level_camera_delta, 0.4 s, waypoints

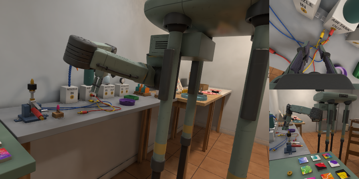R -220 157 948, -28 94 17, 19 -12 97, 30. Base. Camera 259, 1 14 99, 100 -9 0

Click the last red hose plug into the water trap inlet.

R497503404502443493500 B500500500
